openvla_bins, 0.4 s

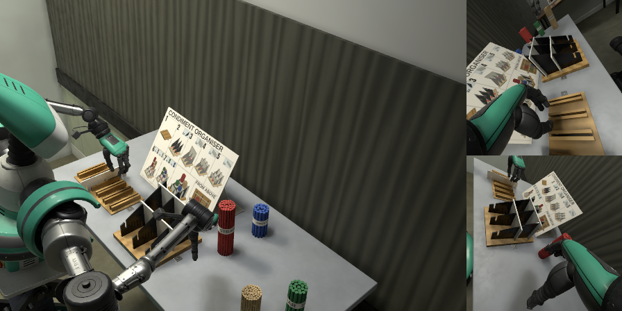R -101 242 1389, -4 82 57, 7 -57 82, 96, tips 15 -12 123, 21 106 124, 4 106 125, -13 107 122, -28 104 102. L -429 54 1800, -3 84 54, -89 -27 37, 26, tips 15 -26 125, 24 -67 125, 6 -68 125, -10 -40 66, -21 -39 60. Base. Camera 1194, 4 -82 -56

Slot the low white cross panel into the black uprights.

128 128 128 128 128 128 255 128 128 128 128 128 128 128 128 128 128 128 128 128 128 128 97 113 171 128 178 159 68 128 128 128 128 128 128 128 128 128 128 128 128 128 128 128 128 128 128
